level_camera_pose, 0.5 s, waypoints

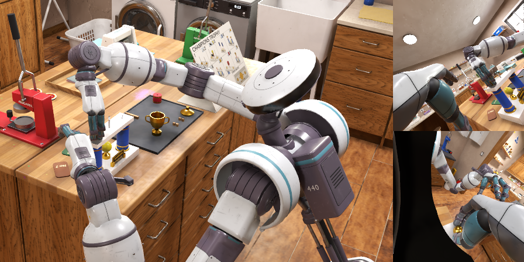R -258 903 1487, 0 100 0, 26 0 -97, 19, tips 21 37 153, 34 75 155, 9 77 155. L -285 858 1271, -38 66 65, 33 75 -57, 119, tips 21 14 152, 30 -130 154, 6 -130 154. Base. Camera 1081, 4 51 86, 100 -8 0
R435726622500600500526500403019t500500500i500500500m500500500 L429715568462566565533575443119t500500500i500500500m500500500 B500500500

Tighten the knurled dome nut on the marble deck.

R435726622500600501510501400000t504535488i497485495m498485493 L429714568462566564534575443119 B500501500
